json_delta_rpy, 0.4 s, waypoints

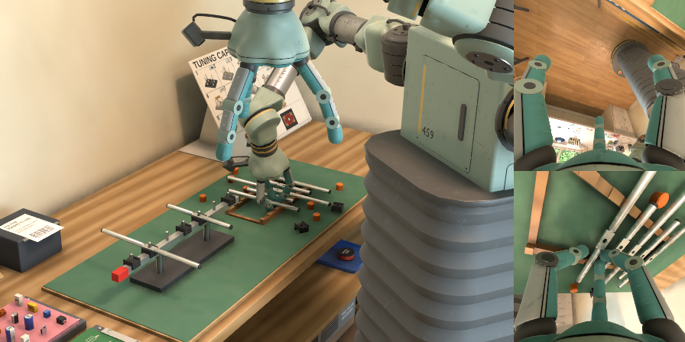R 172 -544 39, -27 -19 -94, -77 -55 33, 15, tips 0 -27 146, 9 5 147, -8 5 147. L 526 226 535, 0 0 -100, 0 -100 0, 142, tips 0 82 147, 71 -41 147, -71 -41 147. Base. Camera 911 1122 906, -35 -85 -40, -92 38 1

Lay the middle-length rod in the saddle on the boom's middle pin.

{"right": {"position": {"x": -0.4, "y": 0.0, "z": -0.5}, "grip": 0.08, "thumb": {"thumb_x": 0.0, "thumb_y": 3.0, "thumb_z": 2.0}, "index": {"index_x": -2.0, "index_y": -1.0, "index_z": 0.0}, "middle": {"middle_x": 1.0, "middle_y": -1.0, "middle_z": 0.0}}, "left": {"position": {"x": -0.2, "y": 0.1, "z": 0.1}, "rotation": {"roll": -0.1, "pitch": -0.1, "yaw": 0.0}}, "base": {"forward": -0.2, "left": 0.0, "turn_left": 0.0}}
